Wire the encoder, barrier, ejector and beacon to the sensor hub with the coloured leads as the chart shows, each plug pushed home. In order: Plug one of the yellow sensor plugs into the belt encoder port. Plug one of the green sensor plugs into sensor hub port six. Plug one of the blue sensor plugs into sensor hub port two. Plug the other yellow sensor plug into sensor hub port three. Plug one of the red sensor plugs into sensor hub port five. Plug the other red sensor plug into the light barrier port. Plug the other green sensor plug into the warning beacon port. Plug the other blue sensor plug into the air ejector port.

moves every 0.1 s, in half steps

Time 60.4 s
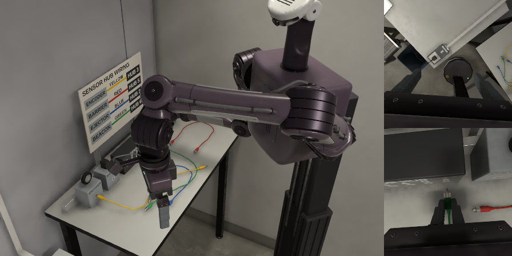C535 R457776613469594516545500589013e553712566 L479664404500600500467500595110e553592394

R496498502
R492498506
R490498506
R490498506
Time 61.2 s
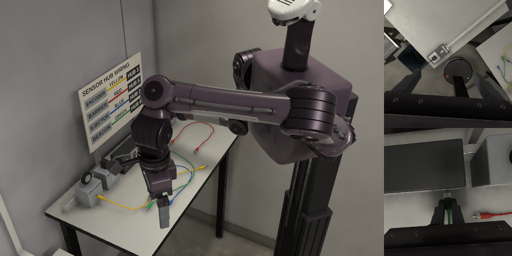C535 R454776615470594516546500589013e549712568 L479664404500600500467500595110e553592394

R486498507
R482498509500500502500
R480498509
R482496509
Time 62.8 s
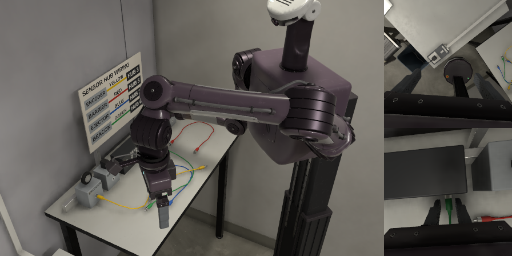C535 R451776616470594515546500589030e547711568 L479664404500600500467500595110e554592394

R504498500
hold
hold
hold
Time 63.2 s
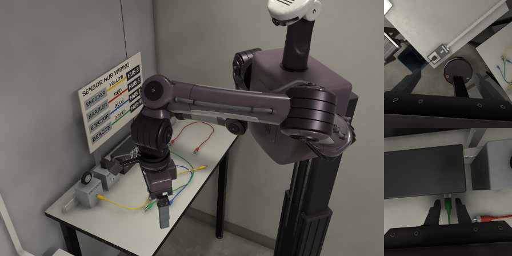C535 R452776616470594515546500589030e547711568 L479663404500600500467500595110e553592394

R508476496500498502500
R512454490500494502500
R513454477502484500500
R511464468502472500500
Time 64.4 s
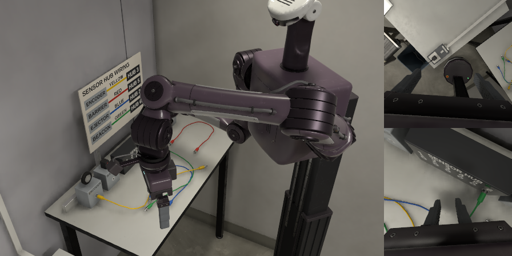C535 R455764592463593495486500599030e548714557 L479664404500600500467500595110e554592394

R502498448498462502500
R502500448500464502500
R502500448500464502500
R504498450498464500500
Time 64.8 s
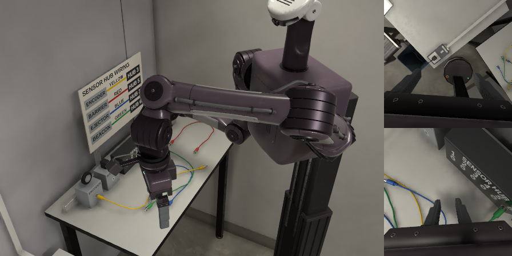C535 R455764581465592485459499591030e546714556 L479664404500600500467500595110e554592394

R504498450498462500500
R500500450498464502500e489496522
R500502450498464502500e506492556
R504502450498464502500e507486572
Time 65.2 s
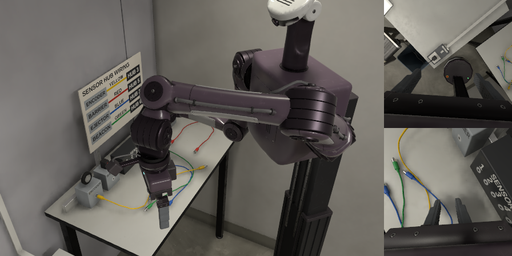C535 R455765569470592474435500576030e545713562 L479664404500600500467500595110e554592394

R506504450498462500500e498484564
R506506448498462500500e488484550
R504506448498464502500e481486539
R502506448496464502500e475486533
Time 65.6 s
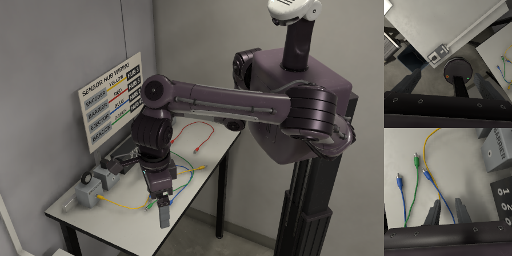C535 R455766558478591466416500555030e544710573 L479663404500600500467500595110e554591394

R502506450496464502500e469484535
R502506450498464502500e465480535
R504510452498464500500e461480527
R504510454498464500500e457482520
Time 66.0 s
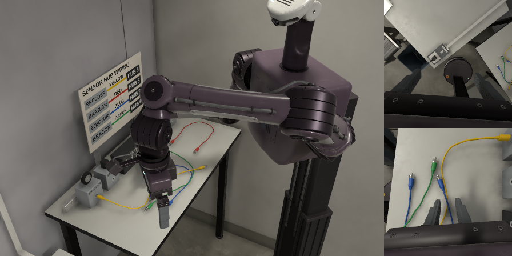C535 R455768547488591460404500529030e538706580 L479664404500600500467500595110e554591394

R504510458498468500500e459482516
R503508464498472500500e460484512
R503506472498478502500e468486505
R503504478498486502500e476490501
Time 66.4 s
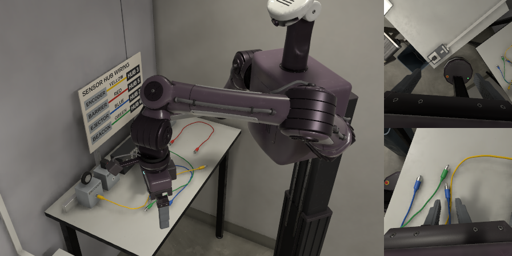C535 R456771540496590457400500510030e530702583 L479664404500600500467500595110e554592394

R504500490500494500500e484494501
R502498496500498500500
hold
hold
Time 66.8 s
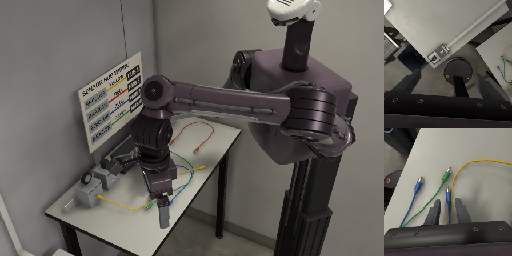C535 R456771538498590456400500505030e529702584 L479664404500600500467500595110e554591394

hold
hold
hold
R502500500
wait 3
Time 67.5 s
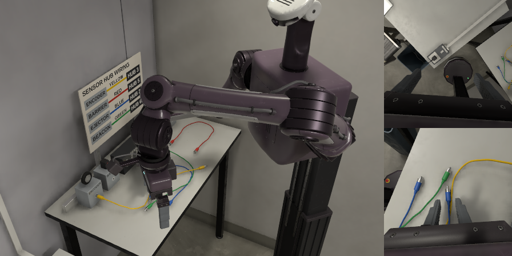C535 R455771538498590456400500505030e529702584 L479664404500600500467500595110e554591394

R503510486e492498498
R505524474e488496498
R503532478
R502534488
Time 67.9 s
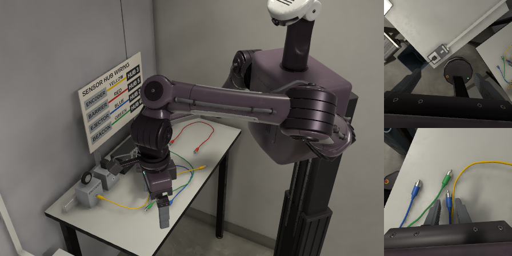C535 R456777534498590456400500505030e528701583 L479664404500600500467500595110e554591394

R502532496
R502528500
R502520500
R504512500
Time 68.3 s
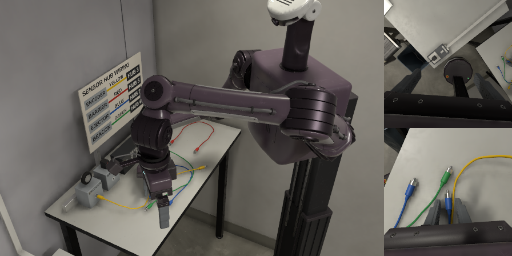C535 R456783533498590456400500505030e527702582 L479664404500600500467500595110e554591394

R504506500
hold
hold
R502498500500500500470
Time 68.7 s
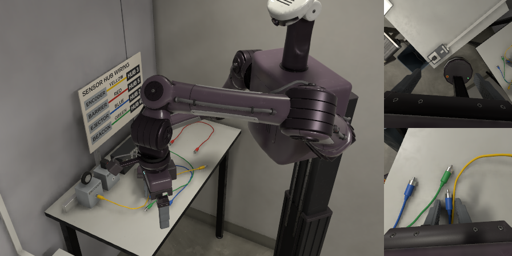C535 R456784533498590456400500505030e527702581 L479664404500600500467500595110e554591394

hold
hold
hold
hold
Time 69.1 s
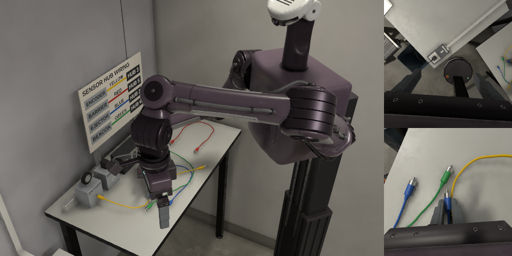C535 R456784533498590456400500505013e527702581 L479664404500600500467500595110e554591394

hold
hold
hold
R502478504
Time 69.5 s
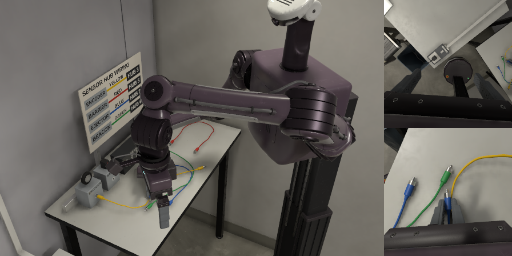C535 R456783533498590456400500505013e527702581 L479664404500600500467500595110e554591394

R502460506500504500500
R500456506500516500500
R500460506500528500500
R502464506500534500500
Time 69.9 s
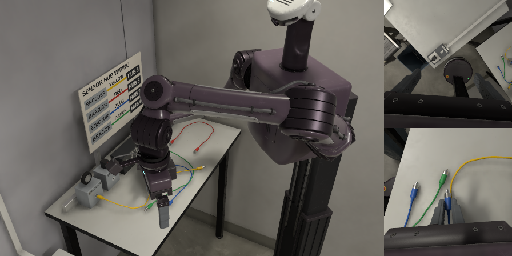C535 R455774535492590457402500520013e531702584 L479664404500600500467500595110e554591394

R502464506500536500500
R500464512500536500500
R499466516500536500500
R497468518500536500500e532508497
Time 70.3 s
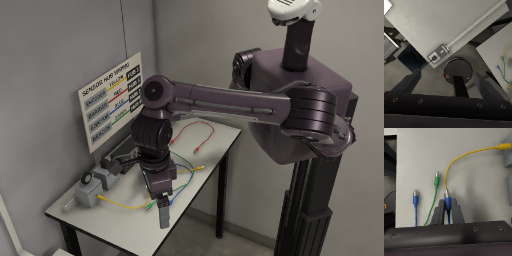C535 R455767538480590461411500546013e540703586 L479664404500600500467500595110e554591394

R497472522500536500500
R499476526500536500500
R497480530500536502500
R497484532500536502500
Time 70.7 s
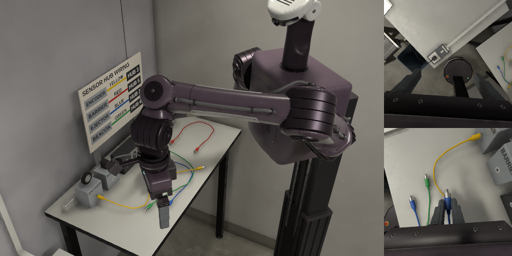C535 R454762544470590468427500569013e547704586 L479664404500600500467500595110e554591394

R497488534500536500500
R497492536500538500500
R497496536500538500500
R495498536500536500500
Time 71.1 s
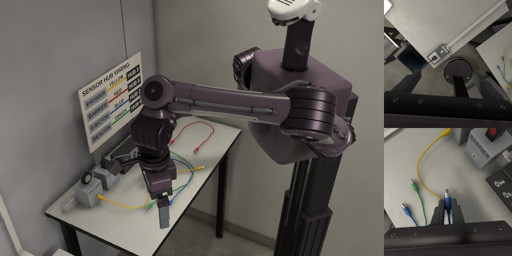C535 R453761552462590478450500587013e553705585 L479664404500600500467500595110e554591394

R495500536500536500500
R497502536500536500500
R497504536502536500500
R495506534502536500500
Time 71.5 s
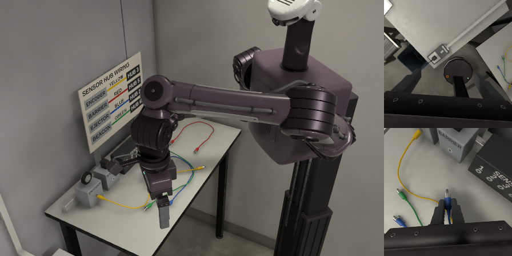C535 R451762560458590489475500597013e557705583 L479664404500600500467500595110e553591394

R493506534500536502500
R493506534500536502500
R493508534500536500500
R493510534500538500500
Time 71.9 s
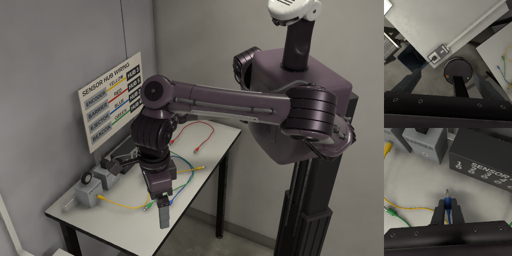C535 R449764568457590501503501600013e559706580 L479664404500600500467500595110e553591394

R491512532502536500500
R489514528502536500500
R487516527500536502500
R485516523500534502500
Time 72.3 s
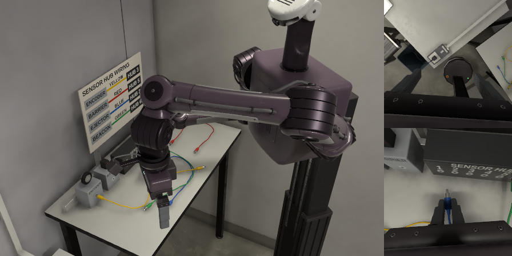C535 R446768574459590513531500595013e558707580 L479664404500600500467500595110e553591394

R485518521500532500500
R485522517500524500500
R482524513502514500500
R482522511502508500500
